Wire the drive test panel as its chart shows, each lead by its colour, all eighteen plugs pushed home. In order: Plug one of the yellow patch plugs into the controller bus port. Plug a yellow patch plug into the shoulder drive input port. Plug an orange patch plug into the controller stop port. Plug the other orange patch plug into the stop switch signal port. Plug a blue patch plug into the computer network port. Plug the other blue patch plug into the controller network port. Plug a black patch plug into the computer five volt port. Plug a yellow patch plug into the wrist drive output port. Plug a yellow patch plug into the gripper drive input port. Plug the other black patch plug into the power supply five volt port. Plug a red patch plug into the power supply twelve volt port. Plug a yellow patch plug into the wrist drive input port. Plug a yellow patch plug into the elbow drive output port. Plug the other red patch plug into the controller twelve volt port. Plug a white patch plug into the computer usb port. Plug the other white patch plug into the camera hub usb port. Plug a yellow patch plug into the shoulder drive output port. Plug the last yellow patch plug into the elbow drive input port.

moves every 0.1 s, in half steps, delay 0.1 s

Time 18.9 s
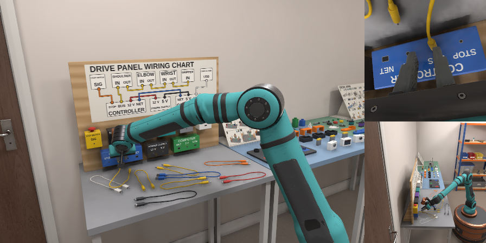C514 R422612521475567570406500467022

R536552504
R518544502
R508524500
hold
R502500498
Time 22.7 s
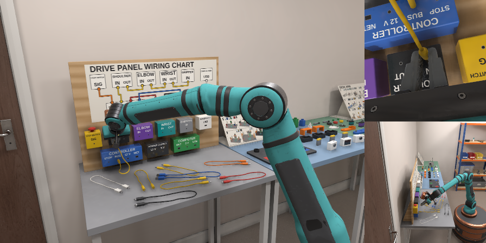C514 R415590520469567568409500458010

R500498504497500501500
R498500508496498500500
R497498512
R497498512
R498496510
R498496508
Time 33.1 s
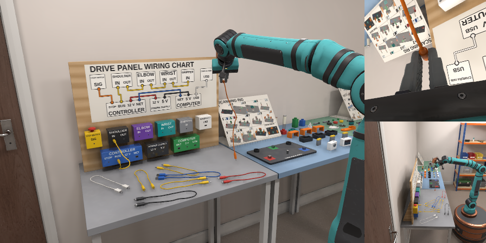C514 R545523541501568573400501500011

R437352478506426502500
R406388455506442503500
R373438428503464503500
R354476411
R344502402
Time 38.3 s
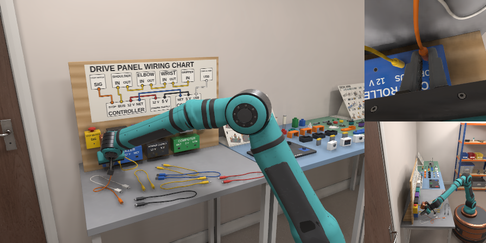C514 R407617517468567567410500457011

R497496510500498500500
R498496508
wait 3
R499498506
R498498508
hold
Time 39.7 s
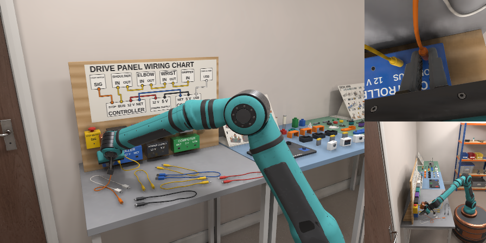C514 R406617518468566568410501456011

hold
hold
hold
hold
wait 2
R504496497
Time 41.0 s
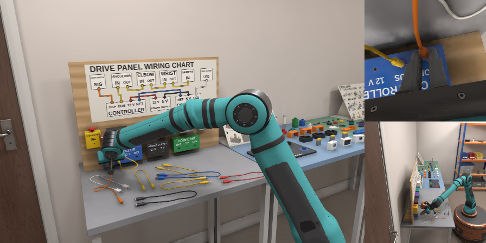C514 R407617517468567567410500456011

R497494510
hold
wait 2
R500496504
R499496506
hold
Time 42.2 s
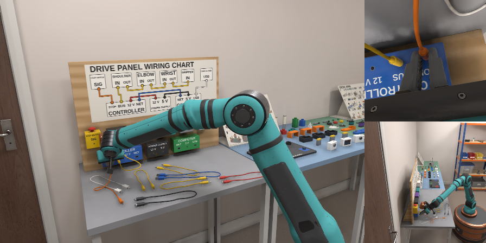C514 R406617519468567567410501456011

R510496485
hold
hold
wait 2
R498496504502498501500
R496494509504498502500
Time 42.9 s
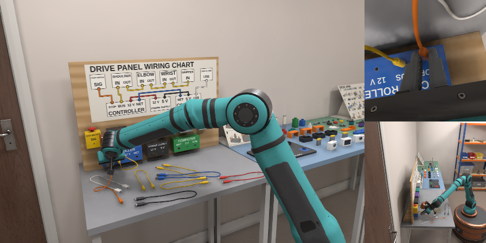C514 R407617517468567567410500457011

R493494514
R494494513503500504500
R496496509
hold
hold
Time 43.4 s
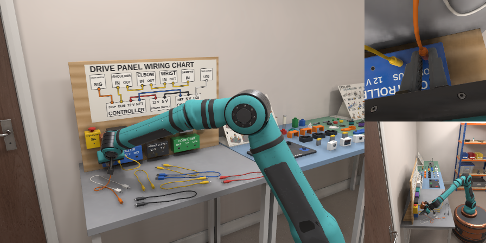C514 R406617519467566568410500456011

R499494502
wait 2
R497494507
R493494514
R490494522
R488494525
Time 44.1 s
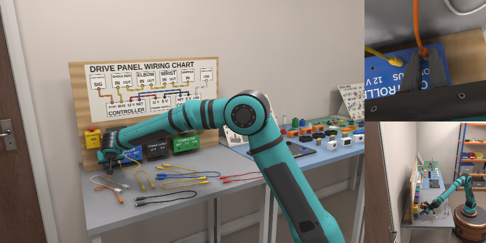C514 R406617519467565569410500457011

R490496522
R493496514
R498496504
R501496498
R502496496
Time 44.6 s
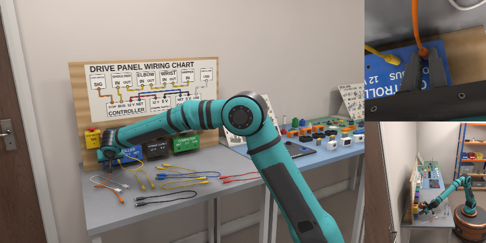C514 R405616521468566568410500457011

R503496495
hold
hold
hold
hold
R504496497499500502515
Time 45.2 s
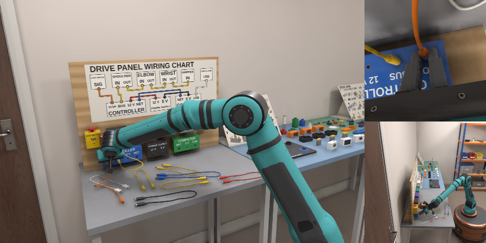C514 R405617521467565568410500456011

R504496497499500502511
hold
hold
R503490490502500501500
R505480476
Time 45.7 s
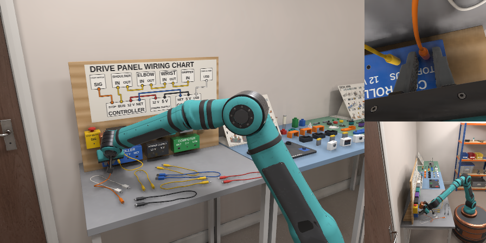C514 R405616521467566568410500456022

R514464449502498501500
R527452422499492502500
R545450395499484502500
R562464377499472502500
R574478365502464501500
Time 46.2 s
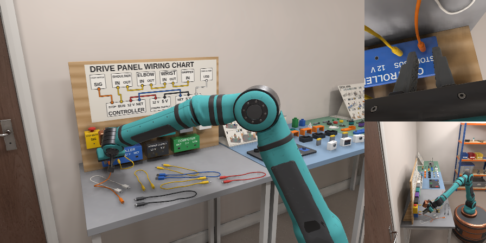C514 R409610509463565566412500452022

R583490361500458500500
R583492361500454500500
R584494366500446500500
R575494388500444500500
R562494418500444500500
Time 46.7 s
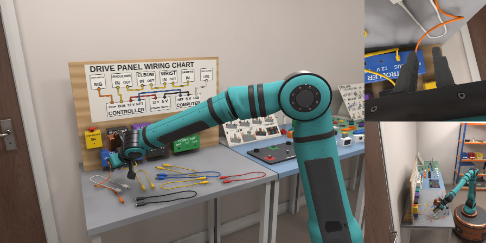C514 R425608482445564553431500428022

R546494446498450501500
R534494469498456501500
R526494481499462503500
R521492488501466502500
R519494493501468502500
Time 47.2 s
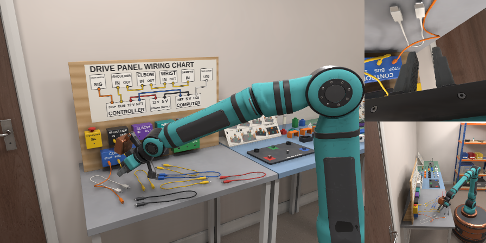C514 R433607472431564533457500410022

R517494495500466500500
R518492497500464500500
R518492498501458502500
R521490502501452502500
R526490506499438502500
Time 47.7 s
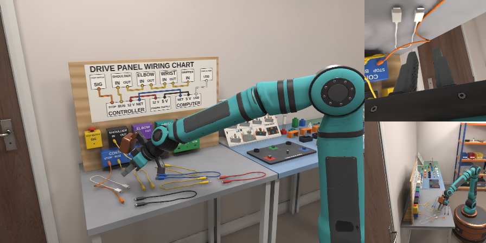C514 R437607472425564515480500402022

R529486516499426504500
R529486532498416504500
R525486549500410504500
R516488575499410504500
R508490595499412504500
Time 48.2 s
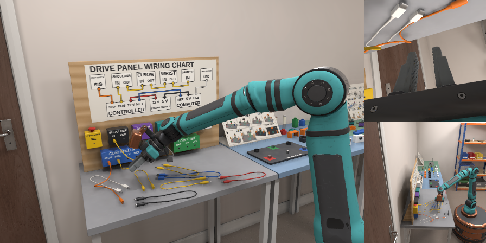C514 R441605477426563476532500405022

R504492597497426501500
R503494582497444501500
R503496551498466499500
hold
hold
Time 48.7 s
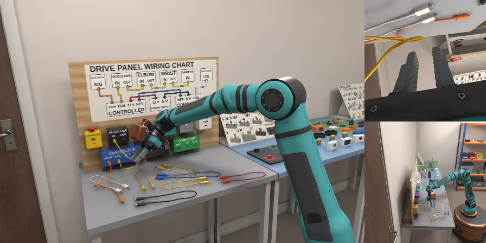C514 R442604493442561447568500426022

hold
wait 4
R500498500
hold
hold
hold
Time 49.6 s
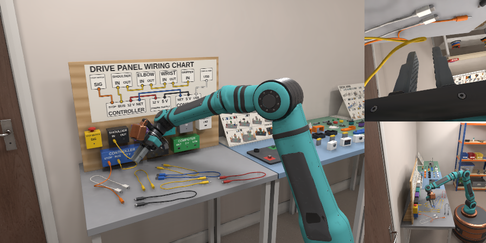C514 R442604494443562446569500427022

hold
R505494477501490499500
R507492455503480497500
R512488418506464497500
R517486391509452494500
R517486372510440493500
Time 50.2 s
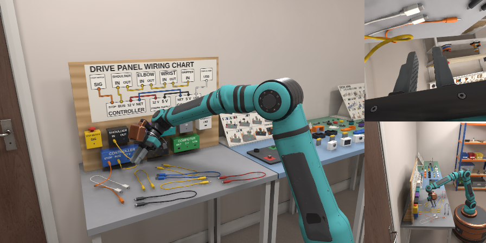C514 R442603486450563441577500436022

R515488367512434493500
R510494369513426494500
R502500381513422495500
R491510404516420496500
R478518429515420496500
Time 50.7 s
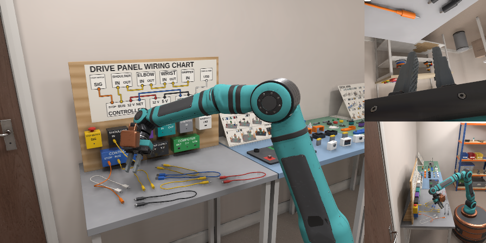C514 R444603461484571431597501478022

R463530462514420498500
R453540485512422499500
R456556500504434500500
R467566503496452499500
R481568501490470497500
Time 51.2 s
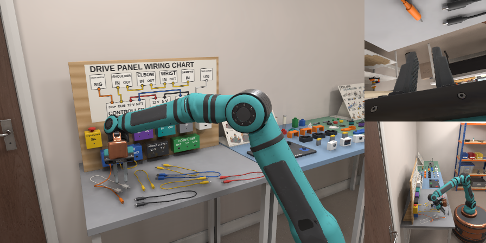C514 R436610455518576438596500529022

R492558499489486496500
R499538497491494496500
hold
hold
hold
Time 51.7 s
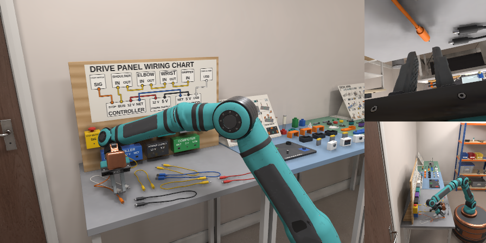C514 R435620455526572436593500538022

hold
R503514499
R503528499
R503540499
R503542499
R503528499
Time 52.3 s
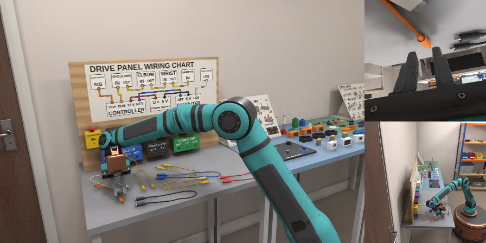C514 R435624455526572435593500538022

R503514499
hold
hold
R503496499500500500478
hold
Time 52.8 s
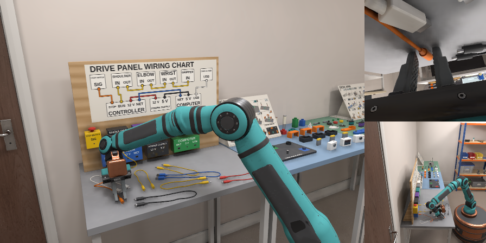C514 R435628455526572435593500538022

hold
hold
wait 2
R503476497
R503452493500502500500
R505422478500516500500
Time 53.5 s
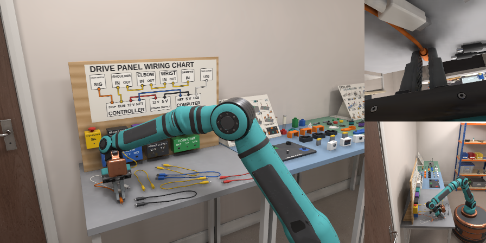C514 R435626455526572435593500538011

R508406460500534500500
R508412445500556500500
R505428441500572500500
R491444461500584500500
R475454488500588502500
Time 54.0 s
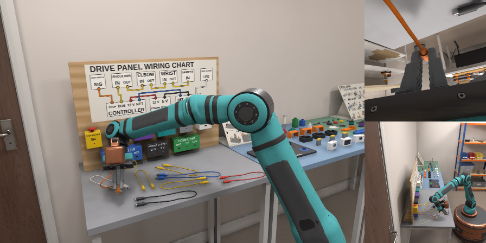C514 R436611447506572431600499509011

R463456519500590502500
R455458538500590502500
R453458549500590502500
R452460555501590502500
R452462562501590502500
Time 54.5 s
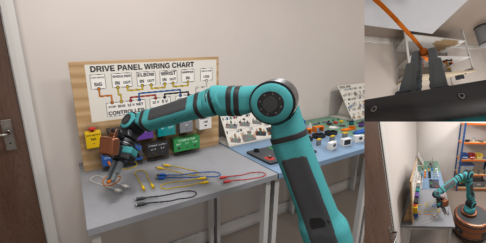C514 R428603451466572439587499450011

R450462566501590502500
R452464570501590502500
R452464570501592501500
R454466570503592502500
R458466568504590502500
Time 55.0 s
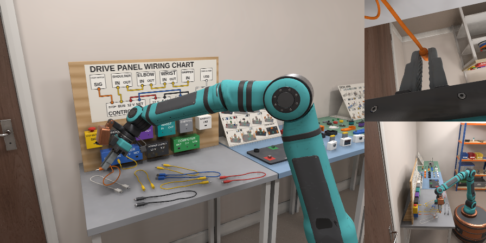C514 R418596464438572470542498409011

R461468566504590501500
R463472565501588502500
R468474562502584502500
R470474558502578502500
R472476555502574502500
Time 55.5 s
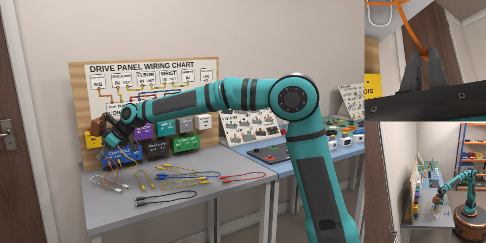C514 R410591477432572510484499401011

R473478553502572502500
R474478555504574501500
R474478557504576500500
R476476559504582500500
R475480562503584500500
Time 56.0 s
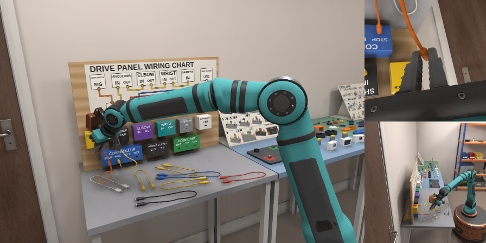C514 R405587488445572542438499421011

R473486566503576500500
R471498571503560500500
R471510570503540500500
R471518567503524499500
R474520561
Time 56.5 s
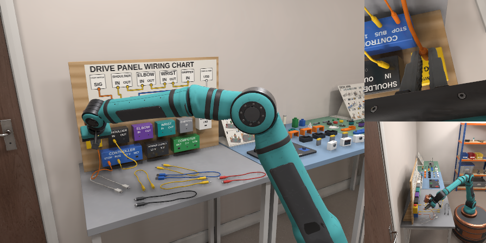C514 R399587501468572562411500454011

R479520552
R486514538
hold
hold
hold
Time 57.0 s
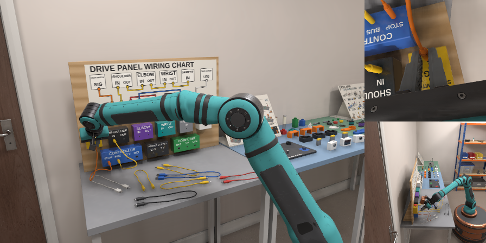C514 R395590510470572563410500457011

hold
R500496504502502501500
R498496510
R496496514
R496496514502502501500
R496496509
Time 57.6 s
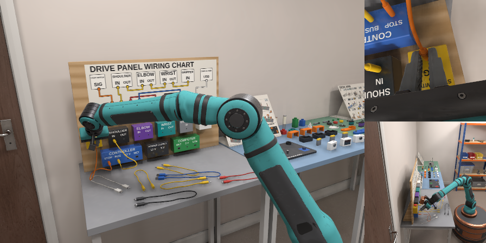C514 R395590511471571564409500458011

hold
hold
hold
hold
R499496506
R495496515
